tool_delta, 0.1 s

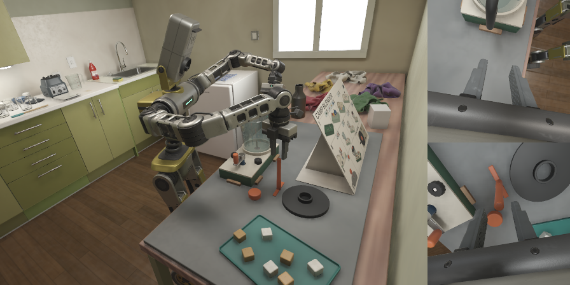R 179 472 750, 0 100 0, 64 0 -77, 36. L 228 462 1174, -29 86 -42, -82 0 57, 33. Base. Camera 1589, -5 47 88, 99 12 0

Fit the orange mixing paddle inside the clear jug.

R500500527500500501500 L501500500 B500500500
